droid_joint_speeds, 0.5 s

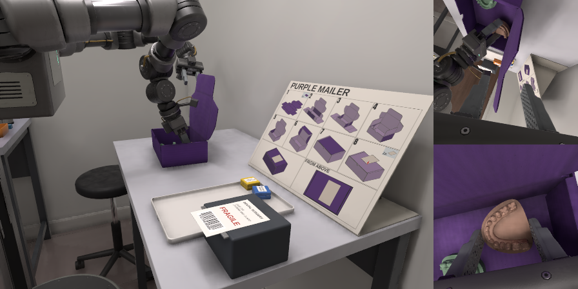R joints 100 -7 -121 104 -66 -20 25, 501 -8 40, 40 -2 -92, -7 -100 -1, 63. L joints 97 41 -96 76 -55 53 55, 591 189 241, -15 -81 -57, 98 -7 -17, 44. Torso joints 702. Base. Camera 221 -893 330, 39 87 -29, 92 -40 0

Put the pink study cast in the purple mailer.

[-0.06, -0.01, -0.03, -0.05, 0.02, -0.04, -0.03, 0.29, 0.00, 0.00, 0.00, -0.01, 0.00, 0.00, 0.00, 0.60, 0.000, 0.000, 0.000, 0.000]
